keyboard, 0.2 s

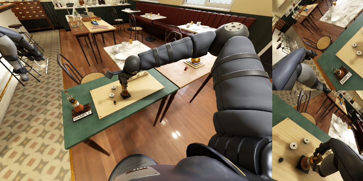R -75 396 408, 0 100 0, -49 0 87, 20, tips 15 28 124, 24 64 125, 6 63 125, -10 43 56, -22 42 51. L -332 163 255, 0 100 0, 30 0 -95, 96, tips 15 12 123, 21 -106 124, 4 -106 125, -13 -107 122, -28 -104 102. Base. Camera 1337, 0 74 67, 100 0 0

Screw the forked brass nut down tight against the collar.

R> w1 e22 x15
